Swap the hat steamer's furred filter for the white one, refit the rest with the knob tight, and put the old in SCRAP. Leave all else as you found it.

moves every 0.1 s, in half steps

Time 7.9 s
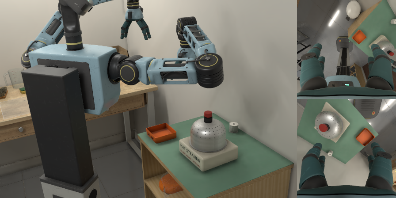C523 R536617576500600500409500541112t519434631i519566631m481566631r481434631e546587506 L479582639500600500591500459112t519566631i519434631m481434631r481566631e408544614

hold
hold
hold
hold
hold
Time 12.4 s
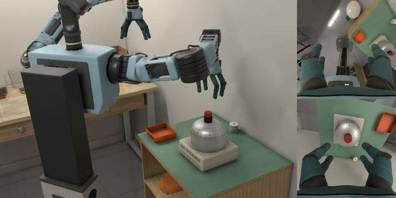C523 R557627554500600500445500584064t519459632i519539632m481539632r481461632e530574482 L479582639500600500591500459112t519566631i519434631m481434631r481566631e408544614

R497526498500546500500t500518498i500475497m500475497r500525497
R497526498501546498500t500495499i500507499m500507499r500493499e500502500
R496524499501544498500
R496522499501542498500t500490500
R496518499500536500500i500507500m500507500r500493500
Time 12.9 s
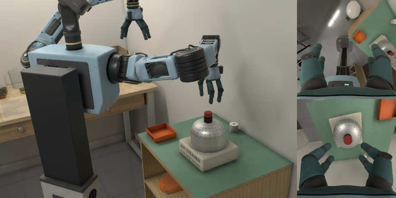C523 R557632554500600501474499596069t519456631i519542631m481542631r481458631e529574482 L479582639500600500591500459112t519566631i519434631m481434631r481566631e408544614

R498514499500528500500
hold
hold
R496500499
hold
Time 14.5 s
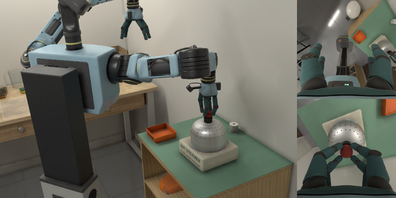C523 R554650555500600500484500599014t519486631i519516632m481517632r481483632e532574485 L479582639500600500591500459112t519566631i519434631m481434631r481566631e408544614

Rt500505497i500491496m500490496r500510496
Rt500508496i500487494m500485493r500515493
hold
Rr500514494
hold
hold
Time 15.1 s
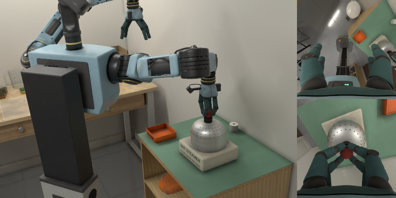C523 R555651555500600500484500599004t519490629i519510629m481514630r481486630e532574485 L479583639500600500591500459112t519566631i519434631m481434631r481566631e408544614

R498500499500484500500
R498498499500466500500
R498498499500430500500e503510500
R498498499500398500500
R498498499498374499500t500501500i500495498m500491497r500509497
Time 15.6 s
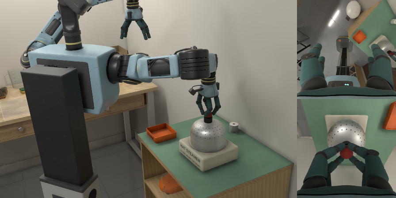C523 R555650555500600500446500584004t519490629i519510629m481514630r481486630e532575484 L479582639500600500591500459112t519566631i519434631m481434631r481566631e408544614

R497498500498362499500t500502499i500494497m500489496r500511496
R497498500498358499500t500504498i500492496m500488495r500512495
R497500500500358500500t499505497i500490495m500486494r500514494e501506498
R497498500500358500500t499505498
R497498500500358500500
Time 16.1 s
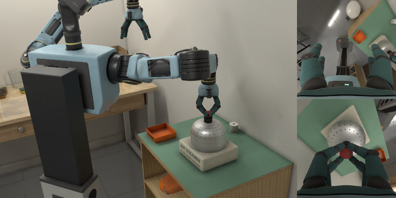C523 R555650555500600500400500501004t519490629i519510629m481514630r481485630e532575484 L479582639500600500591500459112t519566631i519434631m481434631r481566631e408544614

R496498499498358499500
R494498501498358499500e503506502
R494498501498358499500
R494498501500358500500
R494498501500358500500
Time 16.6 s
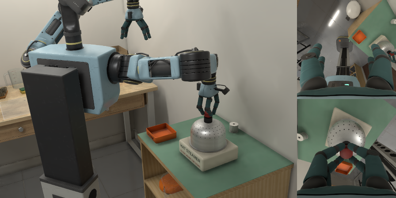C523 R555650555500600500444500417004t519490629i519510629m481513630r481485630e532576484 L479582639500600500591500459112t519566631i519434631m481434631r481566631e408544614

R494498501500358500500e501506498
R493498500500358500500
R493498500500356500500
R493498500498356499500
R493498500500358497500e502508501
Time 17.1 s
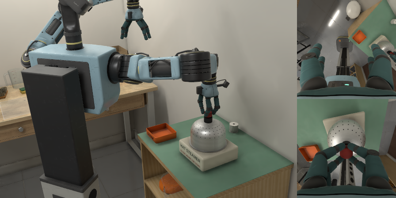C523 R555650555500600500540500408004t519490629i519510629m481513630r481486630e532576484 L479583639500600500591500459112t519566631i519434631m481434631r481566631e408544614

R493498500500358500500
R494498498500358500500
R492498497500358500500
R492496497500358500500
R494496498500358500500e502504501
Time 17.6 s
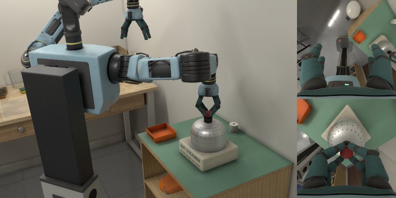C523 R555650555500600500599500483004t519490629i519511629m481514630r481486630e532577484 L479583640500600500591500459112t519566631i519434631m481434631r481566631e408544614

R495496496498358499500
R495494496498356499500
R495494496500356500500
R495494496500358500500e500504497
R495494496500366500500
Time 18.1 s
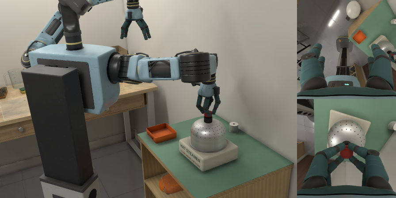C523 R555650555500600500567500574004t519490629i519511629m481514630r481486630e532577484 L479582640500600500591500459112t519566631i519434631m481434631r481566631e408544614

R495494496500402500500
R497494498500444500500
hold
hold
hold
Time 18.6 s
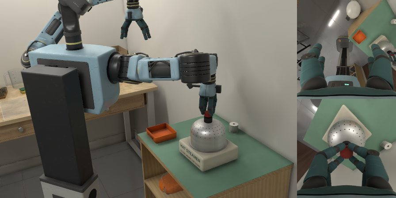C523 R555650555500600500539500592004t519490629i519511629m481514630r481486630e532577484 L479582640500600500591500459112t519566631i519434631m481434631r481566631e408544614

hold
R497496498501502498500t500503498i500492496m500488495r500512495
R497500498501506498500t500498500i500499499m500495498r500505498
R497500498500514500500t499492502i500507502m500504501r500497501
R497500498500526500500t499490502i500509502m500506501r500494501
R497500498500560500500t499490502i500510502m500506501r500493501
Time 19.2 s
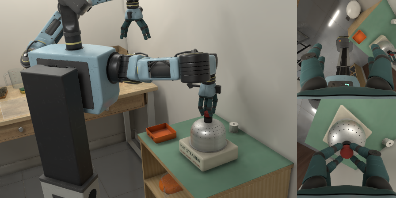C523 R555650555500600500548500588018t518482631i519517630m481518631r481482631e532577484 L479582639500600500591500459112t519566631i519434631m481434631r481566631e408544614

R498500499500598500500t500495501i500508502m500505501e501504498
R498500499500626500500t500499500i500503500m500502500r500498500
R496498499500638500500
R496498499502640501500i500499500
R496498499503642500500i500499500
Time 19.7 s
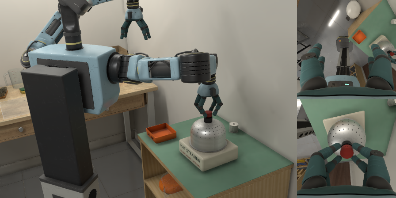C523 R555650555500600500598500520025t518479631i519521631m481521631r481479631e532577484 L479583639500600500591500459112t519566631i519434631m481434631r481566631e408544614

R497498498501642498500e500502500
R497498498500644500500
R498498499500644500500
R498500499500644500500
R497498500500642500500
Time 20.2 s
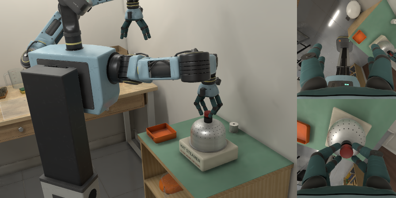C523 R555650555500600500569500428025t518479631i519521631m481521631r481479631e532577484 L479582639500600500591500459112t519566631i519434631m481434631r481566631e408544614

R496498499501642498500e502502501
R496498499501644498500
R497498498501644498500
R497498498502644501500
R498498499502644501500
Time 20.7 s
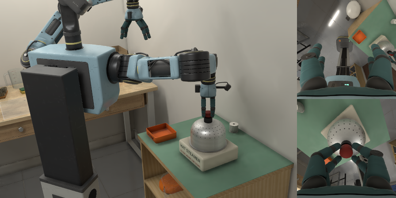C523 R555650555500600500476500403025t518479631i519521631m481521631r481479631e532576484 L479582639500600500591500459112t519566631i519434631m481434631r481566631e408544614

R497498500502644501500e502502501
R497498500500642500500
R496498499500642500500
R497498498500642500500
R497498498500644500500e502502501
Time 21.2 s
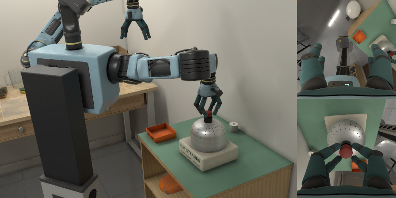C523 R555650555500600500405500468025t518479631i519521631m481521631r481479631e532575484 L479582639500600500591500459112t519566631i519434631m481434631r481566631e408544614

R498498499500644500500
R497500500500644500500
R497500500500636500500
R496498499500598500500
R497498498500556500500
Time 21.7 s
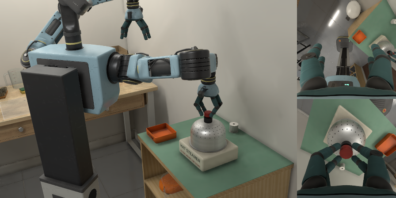C523 R555650555500600500415500553025t518479631i519521631m481521631r481479631e532575485 L479582639500600500591500459112t519566631i519434631m481434631r481566631e408544614

hold
hold
hold
hold
R497498500503496500500t500510500i500495500m500490500r500510500
R497498500503494500500
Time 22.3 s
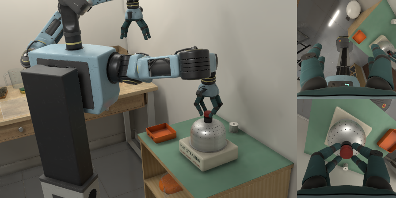C523 R555650555500600500419500558022t518481631i519520631m481519631r481481631e532575485 L479582639500600500591500459112t519566631i519434631m481434631r481566631e408544614

R497498500503492500500t500505500i500495500m500495500r500505500
R496498499500488500500t500499500i500495500r500499500
R496500499500480500500i500495500
R496500499500468500500t500503499i500498499m500496499r500504499
R497498500500434500500t500507498i500493497m500491497r500512496e501508496
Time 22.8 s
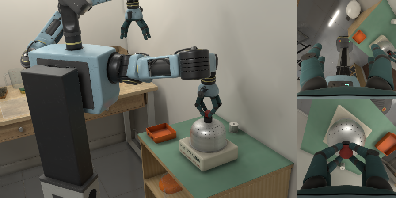C523 R555650555500600501413500549012t519485631i519514631m481514631r481483632e532575484 L479582639500600500591500459112t519566631i519434631m481434631r481566631e408544614

R498498499498400499500t500509497i500490496m500488496r500516495
R496498499500376497500t500508497i500489496m500487495
R496498499500364497500t500508497i500488495m500486494r500514494
R496498499501360498500t499509496i500487494m500485493r500515493
R496498499500358500500i500486494m500485493r500516493e501506498
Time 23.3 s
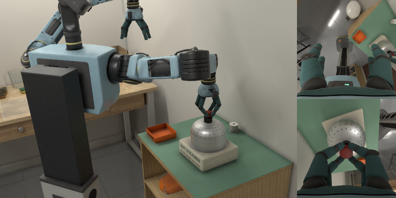C523 R555651555500600501404500470008t519488630i519512630m481512631r481487631e532575484 L479582639500600500591500459112t519566631i519434631m481434631r481566631e408544614

R496498499498358499500t499509496
R496496499500358497500
R496496499500358497500
R496496499501358498500e500506497
R496496499498358499500
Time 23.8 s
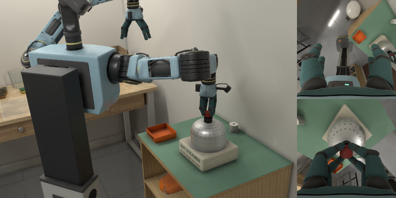C523 R555650555500600501473501404007t519489630i519512630m481511630r481487631e532576484 L479582639500600500591500459112t519566631i519434631m481434631r481566631e408544614

R496496499498358499500
R496496499500358497500
R496496499501358498500
R496496499501358498500e500504500
R496496499500358500500
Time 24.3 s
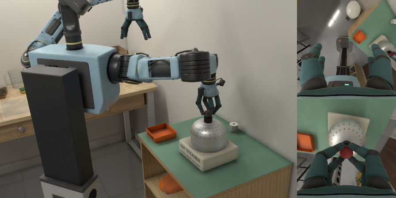C523 R555650555500600501566501425007t519489630i519512630m481512630r481487631e532576484 L479582639500600500591500459112t519566631i519434631m481434631r481566631e408544614

R496496499498358499500
R496496499500360497500e502506501
R496494499501360498500
R496494499501358498500
R496494499500358500500
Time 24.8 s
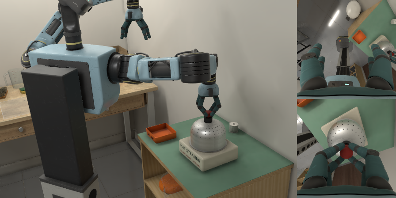C523 R555650555500600501599500514007t519489630i519512630m481512630r481487631e532577484 L479582639500600500591500459112t519566631i519434631m481434631r481566631e408544614

R496494499498358499500e503506502
R496492499498358499500
R494492498500366497500
R494492498501402498500
hold
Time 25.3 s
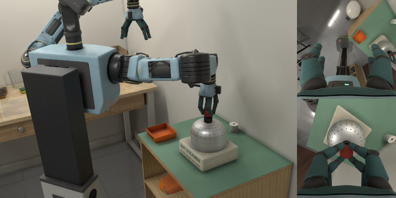C523 R555650555500600501548499588007t519489630i519512630m481512631r481487631e532577483 L479583640500600500591500459112t519566631i519434631m481434631r481566631e408544614

R496492499500478500500
hold
hold
hold
R496496499500502500500t499507497i500488495m500487494r500513494
R496498499500506500500t499500499i500496497m500496497r500505497
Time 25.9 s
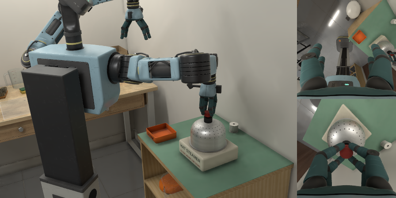C523 R555650555500600500540500592007t519489630i519512630m481512631r481487631e532577484 L479582639500600500591500459112t519566631i519434631m481434631r481566631e408544614

R494498498500512500500t499493501i500505500m500505500r500496500
R494498498500526500500t499491501i500508500m500508500r500493500
R496498499500560500500t499492501i500508501m500508501r500492501e501504498
R496498499502598501500i500506501m500507500
R498500499502624501500t500499500i500502500m500503500r500497500
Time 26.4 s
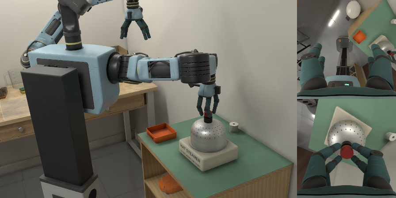C523 R555650555500600500564500577025t518479631i519520631m481521631r481480631e532577484 L479582639500600500591500459112t519566631i519434631m481434631r481566631e408544614

R498498499502636501500m500501500r500499500
R498498499500642500500m500499500r500501500e502502501
R497498498500644500500r500501500
R496498499500644500500
R496498499502642501500
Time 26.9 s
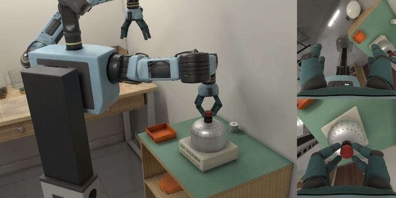C523 R555650555500600500599500489025t518479631i519521631m481521631r481479631e532577484 L479583639500600500591500459112t519566631i519434631m481434631r481566631e408544614

R497498498502642501500e500500500
R497498498502644501500
R498498499500644500500
R497500498500644500500
R497500500500642500500e503502502
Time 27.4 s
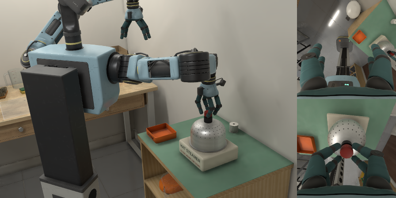C523 R555650555500600501544500410025t518479631i519521631m481521631r481479631e532576484 L479582639500600500591500459112t519566631i519434631m481434631r481566631e408544614

R497498500502642501500
R497498500502644501500
R497498498502644501500
R497498498500644500500e502500501
R497498498500642500500
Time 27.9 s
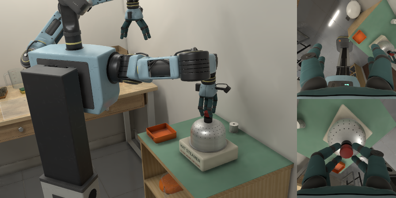C523 R555650555500600501448501415025t518479631i519521631m481521631r481479631e532576484 L479582639500600500591500459112t519566631i519434631m481434631r481566631e408544614

R497498500500642503500
R497498500502644501500
R497498500502644501500e502500504
R497498498500644500500
R497498498500644503500
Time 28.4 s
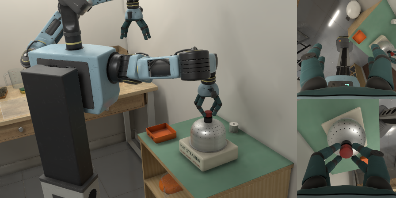C523 R555650555500600501400500498025t518479631i519521631m481521631r481479631e532575484 L479583639500600500591500459112t519566631i519434631m481434631r481566631e408544614

R497498498500636503500
R497498498502598501500
R496498499500556500500
hold
hold
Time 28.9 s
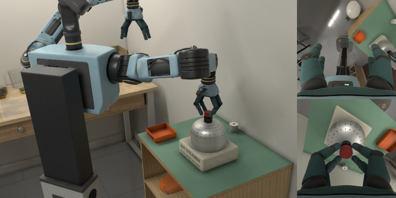C523 R555650555500600501418500558025t518479631i519521631m481521631r481479631e532574484 L479582639500600500591500459112t519566631i519434631m481434631r481566631e408544614

hold
hold
R498500499500496500500t500510500i500490501m500490500r500506500
R500500497498494499500
R500500497498490499500t500505500i500496500m500495500
R497498498500488500500t500499500i500496500m500501500r500506500e501510498
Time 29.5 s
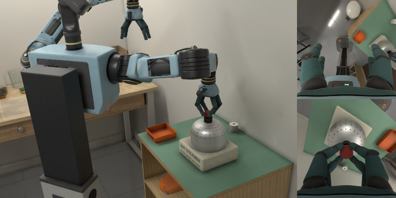C523 R555650555500600500417500556012t518486632i519514632m481515631r481484631e532574485 L479582639500600500591500459112t519566631i519434631m481434631r481566631e408544614

R496498499500480500500t500504499i500494498m500495498r500505498
R496498499500468500500t500508497i500488496m500488496r500510496
R496498499500434500500t500509497i500488495m500487495r500511495
R497498498500402500500i500488495
R498498499500376500500
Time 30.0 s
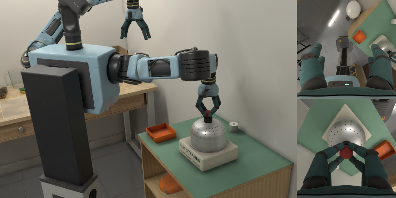C523 R555650555500600500404500526008t519488631i519512631m481513630r481486631e532575484 L479582639500600500591500459112t519566631i519434631m481434631r481566631e408544614

R498498499498364499500t500508496i500488494m500488495r500512495
R496498499498360499500t500509496i500486493m500487494r500513494e503508500
R496498499500358500500t500510496i500484493m500485494r500515494
R496496499500358500500i500485493
R496496499500358500500
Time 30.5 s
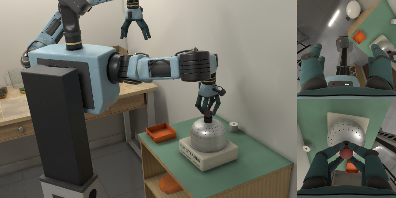C523 R555650555500600500423500436006t520489630i519511631m481512630r481486631e532576484 L479582639500600500591500459112t519566631i519434631m481434631r481566631e408544614

R496496499501358498500
R496496499501358498500e500508497
R496496499500358500500
R497496500498358499500
R496496499498358499500
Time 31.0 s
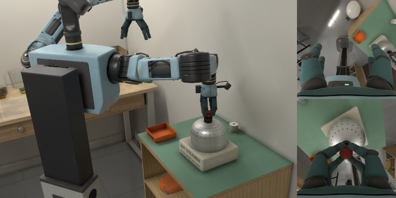C523 R555650555500600500512500401006t520489630i519511631m481511630r481487631e532577484 L479582639500600500591500459112t519566631i519434631m481434631r481566631e408544614

R496496499500360500500
R496496499500360500500
R496496499500358500500e501508498
R496496499500358500500
R496496499500358500500
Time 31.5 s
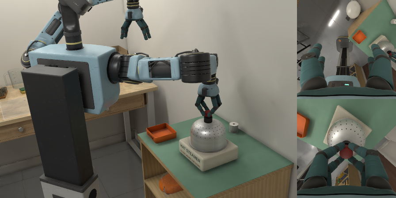C523 R555650555500600500590500456006t520490630i519512631m481511630r481487630e532577484 L479582639500600500591500459112t519566631i519434631m481434631r481566631e408544614

R496494499500358500500t498508497i501484493m501487494r501514494
R496494499500358500500
R494494498500358500500
R494492498500358500500i501484493m501487494r501514494e500508497
R494492498500358500500i501484493m501487494r501514494
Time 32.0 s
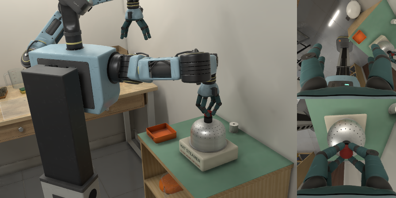C523 R555650555500600500586500551006t520489630i519512631m481511630r481487630e532577484 L479583640500600500591500459112t519566631i519434631m481434631r481566631e408544614

R494492498500366500500i501484493m501487494r501513494
R495492496500404500500i501484493m501487494r501513494
R495492496500446500500i501484493m501487494r501513494
Ri502484493m502486494r502513494
Ri502484493m502486494r502513494
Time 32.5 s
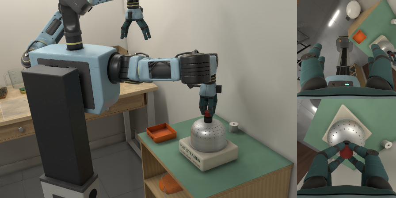C523 R555650555500600500540500592006t520489630i519512631m481511630r481487630e532578484 L479583640500600500591500459112t519566631i519434631m481434631r481566631e408544614

Ri502484493m502486494r502513494
Ri502484492m502486493r502513494
R496494499t499504498i501492496m501493497r501507497
R496498499498504499500t500499500i500499500m500499500r500499500
R497498498500510500500t500498500i500502500m500502500r500498500
R495498496500518500500t500496500i500504500m500504500r500496500
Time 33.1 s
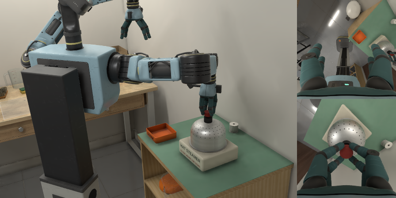C523 R555650555500600500542500591011t520487631i519514631m481514631r481486630e532578484 L479582639500600500591500459112t519566631i519434631m481434631r481566631e408544614

R495500496500542500500t499492500i500507499m500507499r500492500
R496500499500580500500t499491500i500507499m500508499r500491500
R497500500500614500500t499495501i500506500m500507500r500495501
R497498500501632498500i500502500m500503500r500499500e502504501
R498498499501640498500m500500501
